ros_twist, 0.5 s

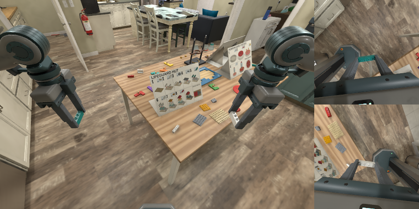R 429 -297 347, 1 0 -100, -100 8 -1, 63. L 432 297 348, 0 0 -100, 100 8 0, 63. Base. Head 0 45. Camera 136 -2 711, 71 0 -71, 0 -100 0

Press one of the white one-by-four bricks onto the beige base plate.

right_twist: {linear: {x: 0.000, y: 0.004, z: 0.001}, angular: {x: -0.01, y: 0.00, z: 0.00}}
right_gripper: {position: 0.052}
left_twist: {linear: {x: 0.000, y: 0.004, z: -0.001}, angular: {x: 0.00, y: 0.00, z: 0.00}}
left_gripper: {position: 0.052}
cmd_vel: {linear: {x: -0.003, y: -0.083}, angular: {z: 0.111}}
head: {pan: 0.00, tilt: 0.00}
